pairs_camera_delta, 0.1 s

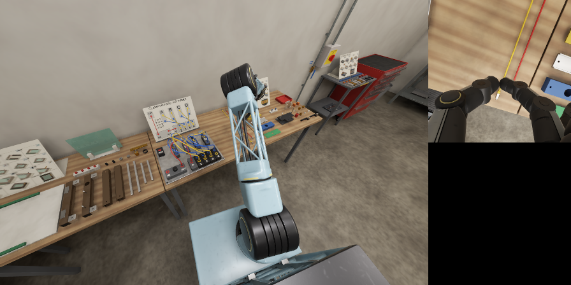R 254 -199 1183, -12 55 83, 72 -52 45, 0, tips 0 -13 176, 30 123 158, 0 9 178, -30 121 160. Base. Head -17 49. Camera 1835, 0 -66 -75

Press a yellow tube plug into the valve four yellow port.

position x=+23 y=+27 z=+43 rotation rx=-1.2 ry=+10.2 rz=+2.4 thumb thumb_x=+0 thumb_y=+5 thumb_z=-1 index index_x=+0 index_y=+1 index_z=-1 middle middle_x=+0 middle_y=-6 middle_z=-1 ring ring_x=+0 ring_y=+4 ring_z=-4 | head pan=+0.1 tilt=+0.0
